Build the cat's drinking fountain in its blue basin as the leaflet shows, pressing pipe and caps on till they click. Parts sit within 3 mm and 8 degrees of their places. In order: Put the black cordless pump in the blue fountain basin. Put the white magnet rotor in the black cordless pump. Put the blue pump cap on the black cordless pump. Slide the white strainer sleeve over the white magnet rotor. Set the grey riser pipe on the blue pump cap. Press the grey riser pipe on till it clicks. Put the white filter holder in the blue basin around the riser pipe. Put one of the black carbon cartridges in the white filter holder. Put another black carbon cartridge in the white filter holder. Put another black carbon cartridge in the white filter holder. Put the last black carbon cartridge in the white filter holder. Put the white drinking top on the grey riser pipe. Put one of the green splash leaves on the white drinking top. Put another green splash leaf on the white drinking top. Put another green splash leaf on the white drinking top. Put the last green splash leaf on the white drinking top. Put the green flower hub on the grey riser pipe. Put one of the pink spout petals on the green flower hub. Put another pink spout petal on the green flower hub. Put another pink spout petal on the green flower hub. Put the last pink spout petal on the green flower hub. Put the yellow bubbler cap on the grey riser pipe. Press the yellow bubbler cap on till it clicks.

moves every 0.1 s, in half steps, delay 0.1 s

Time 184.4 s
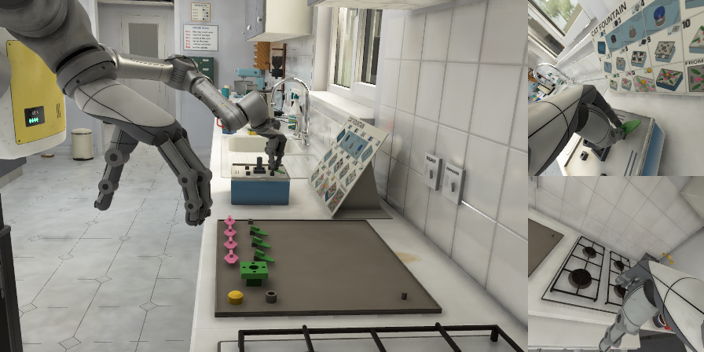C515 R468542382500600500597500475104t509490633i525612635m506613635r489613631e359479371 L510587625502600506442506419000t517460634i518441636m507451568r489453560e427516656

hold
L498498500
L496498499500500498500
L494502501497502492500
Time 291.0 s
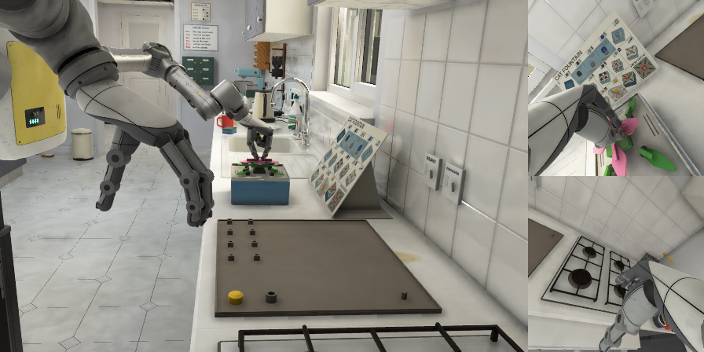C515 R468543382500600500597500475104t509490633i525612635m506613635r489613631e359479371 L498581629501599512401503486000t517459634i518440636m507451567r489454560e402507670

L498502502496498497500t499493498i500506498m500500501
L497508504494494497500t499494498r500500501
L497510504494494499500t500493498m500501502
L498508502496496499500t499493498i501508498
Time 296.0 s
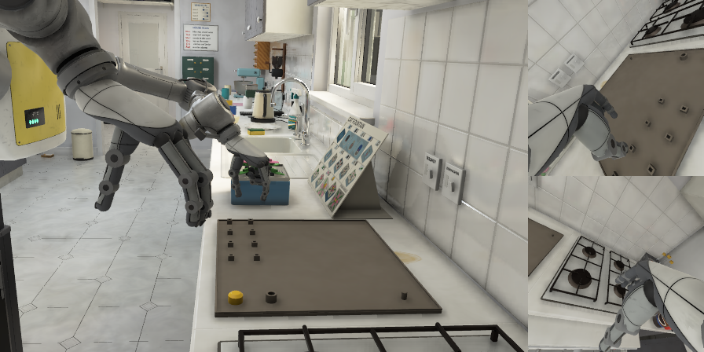C515 R468543382500600500597500475104t509490633i525612635m506613635r489613631e359479371 L493587531502600504406501535032t513483634i516415636m506453580r489456572e449536623

L490518377496522501500e534522402
L491520379496520501500e529520401
L491520379498520500500e525516397
L491520379498520500500e519512396
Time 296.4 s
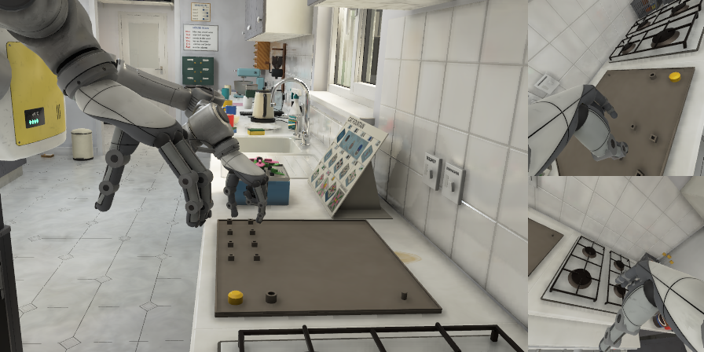C515 R468543382500600500597500475104t509490633i525612635m506613635r489613631e359479371 L492592504501600503413500549032t513483634i516415636m506453580r489456572e456539601

L492520378496520501500
L493520380496520499500
L493524382496520499500
L492528390498518500500e493508396
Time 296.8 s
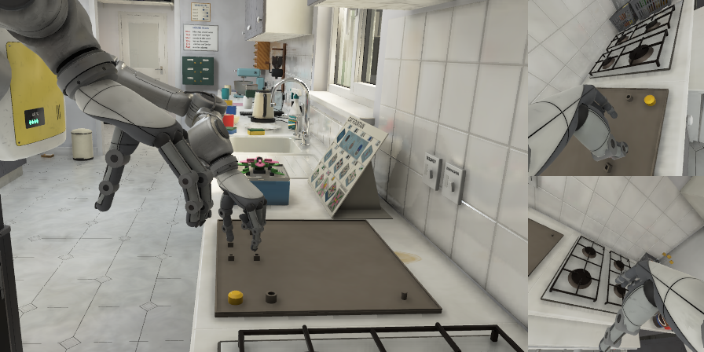C515 R468543382500600500597500475104t509490633i525612635m506613635r489613631e359479371 L490597477501600502421499562032t513483634i516415636m506453580r489456572e458542578

L494534400498518500500e488506403
L496536429496512499500e484512429
L498534461496506499500
L498522488
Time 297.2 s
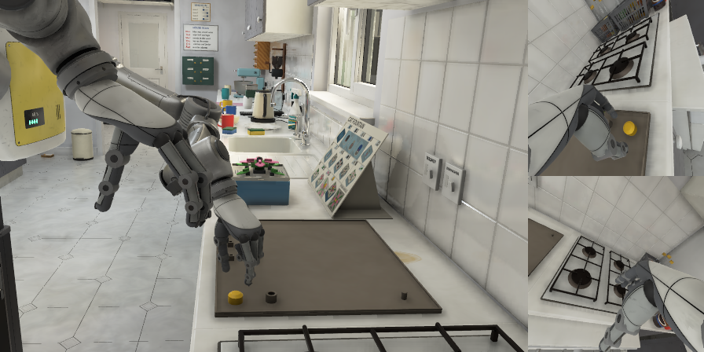C515 R468543382500600500597500475104t509490633i525612635m506613635r489613631e359479371 L489604457500600501429499570032t513483634i516415636m506453580r489456572e455544562

L500508500
hold
hold
hold
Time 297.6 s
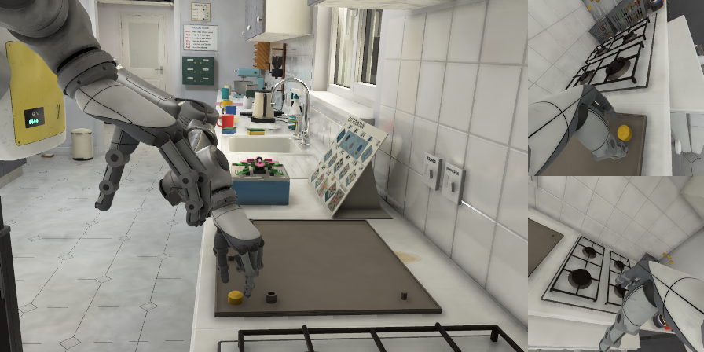C515 R468543382500600500597500475104t509490633i525612635m506613635r489613631e359479371 L490607457500600501429500570032t513483634i516415636m506453580r489456572e455545562

hold
L497498504
L497498506
hold
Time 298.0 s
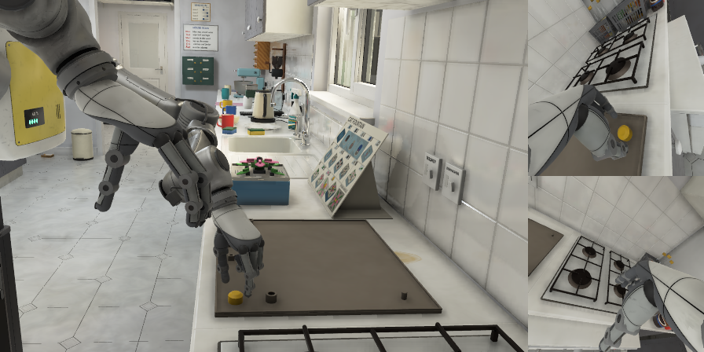C515 R468543382500600500597500475104t509490633i525612635m506613635r489613631e359479371 L489607457500600500429500570032t513483634i516415636m506453580r489456572e455545562

hold
hold
L498506502t501496500i500503500
L498516502t501493500i500507500
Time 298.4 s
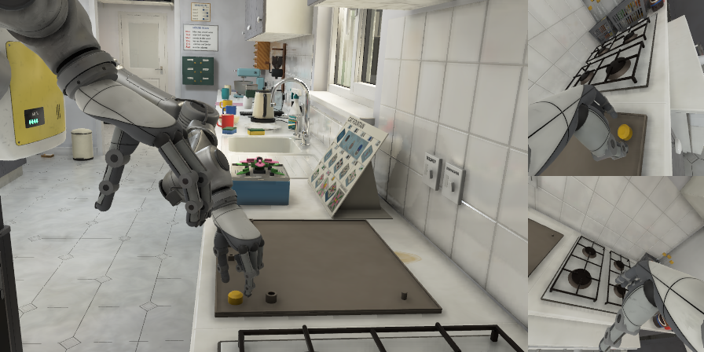C515 R468543382500600500597500475104t509490633i525612635m506613635r489613631e359479371 L490607457500600500429500570031t513482634i516416636m506453580r489456572e454545562

L498522502t502490500i500510500
L498520502t502490500i500511500
L498514502t502490500i500506499
L497508504t500498500i500506499
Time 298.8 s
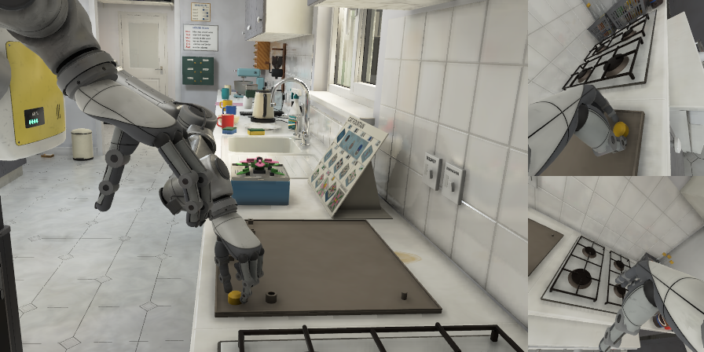C515 R468543382500600500597500475104t509490633i525612635m506613635r489613631e359479371 L490612457500600501429500570014t515470634i516427636m506453580r489456572e453548561

Lt500501500i500502500
Lt501487496i502516496m500500498r500500498
L498500502t503472490i505530489m500500496r500500497
Lt504462484i507538482r500500497
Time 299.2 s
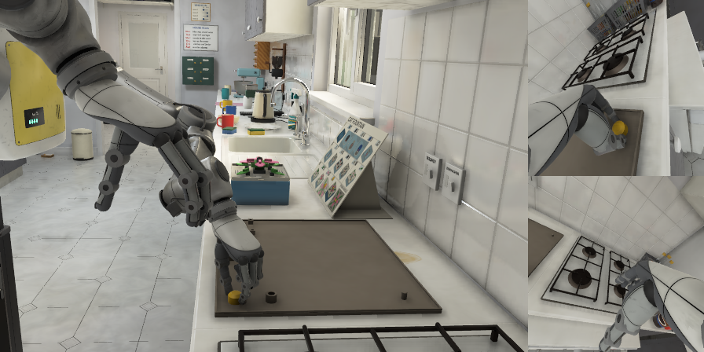C515 R468543382500600500597500475104t509490633i525612635m506613635r489613631e359479371 L490612457500600500429500570011t515469634i518430635m507453578r489456570e453548561

Lt504463484m500500497r500500497
Lt504463483i504537481m500500497r500500497
L499496504t504463484i506536482m500500497r500500497
L499476510t504465485i506535483m500500497r500500497
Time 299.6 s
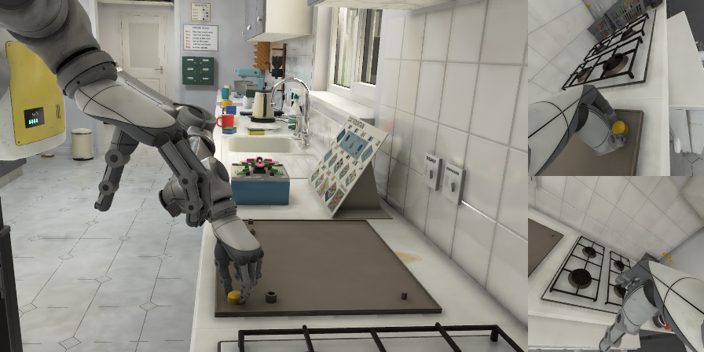C515 R468543382500600500597500475104t509490633i525612635m506613635r489613631e359479371 L490612457500600500429500570010t515469634i517431635m507453574r489456566e453548561

L499454522t504467487i506533485m500500497r500499497
L502444555500500502500t503469488i505531487m500500497r500499497
L505444592t503471489i505529488m500500497r500499497e526466587
L505452616499498504500t503473490i505527489m500499497r500499498e521468608
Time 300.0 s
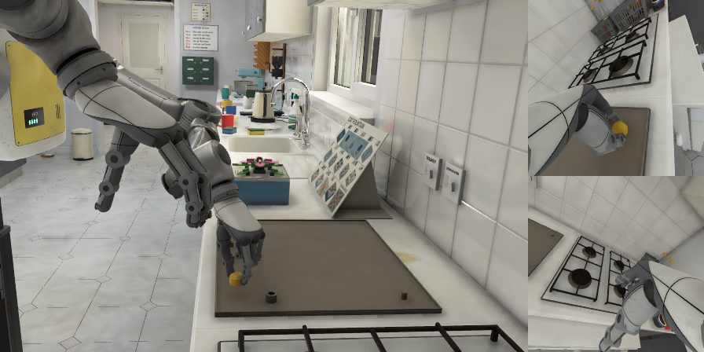C515 R468543382500600500597500475104t509490633i525612635m506613635r489613631e359479371 L490602467500600500429500570011t515469634i518431635m507453570r489455562e457543574

L506460626t503475491i503526490e512470615
L505468630501498504500t503471489i500530487m500499499r500498499
L505472632501498506500t504470488i503531486
L505474632t504468487i500533484
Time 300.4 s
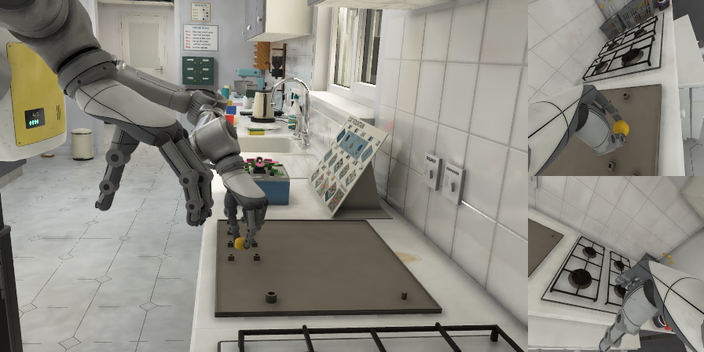C515 R468543382500600500597500475104t509490633i525612635m506613635r489613631e358479371 L491595494498600500428499569011t515468634i520431636m507452568r489453560e457538600

L507476632501498504500t505465485i503536483e477462614
L507476632501498506500t505467486i507533485e472454609
L505476632t504469488i505532486e465454604
L505476632501500504500t504471489i505530488e457452603
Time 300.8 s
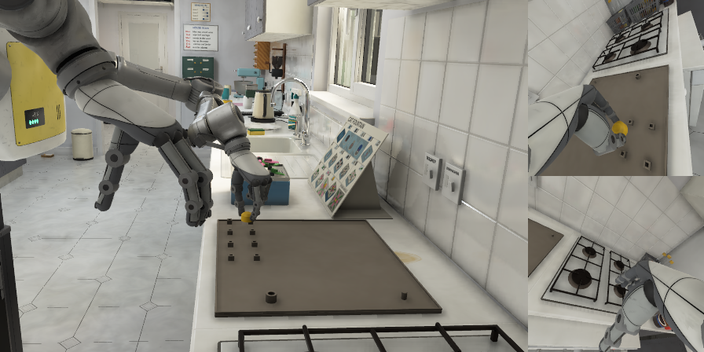C515 R468543382500600500597500475104t509490633i525612635m506613635r489613631e359479371 L493590522495600500427497568011t515469634i516431635m507452568r489453560e450530624

L507476632501498504500t504472489i505529488e452450596
L507476632499498504500t504473490i502528488e447448589
L505476632499498504500t505468487i499532485e444444581
L507476634501498504500t506464484i497536481
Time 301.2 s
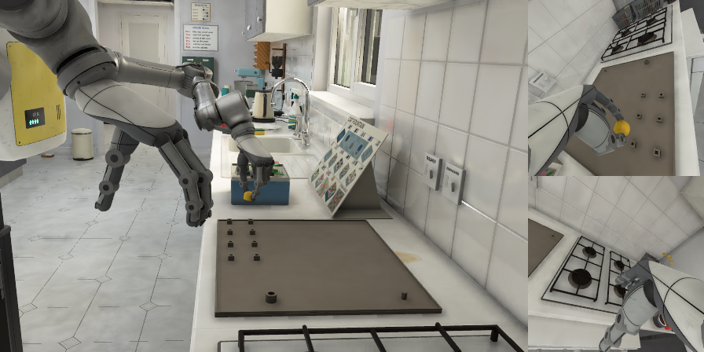C515 R468543382500600500597500475104t509490633i525612635m506613635r489613631e359479371 L494585549493600500426495567011t515469634i524431636m507451568r489453560e438519645

L507476634501498504500t507463484i500537481
L507476632499498506500t507464485i506535484
L507474632t507467487i506531486
L505474632499498504500t506470488i505528488
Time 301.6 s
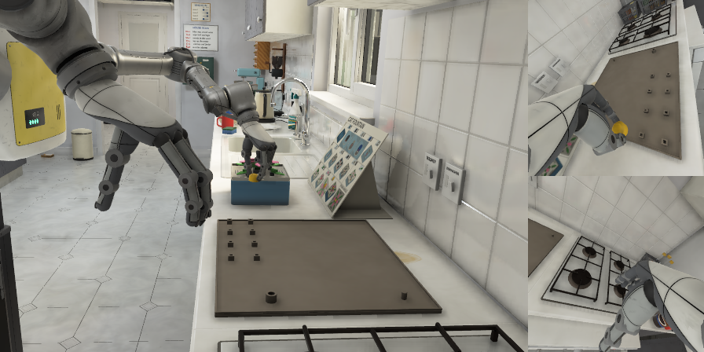C515 R468543382500600500597500475104t509490633i525612635m506613635r489613631e359479371 L496580577491600499426494567011t515469634i516431635m507452568r489453560e424507658

L505476630501498504500t506473490i505526490
L505476630501498504500t506475491i503525490
L508476628t506471489i499530487e459466520
L507478630501498504500t507468488i502532486e461470517
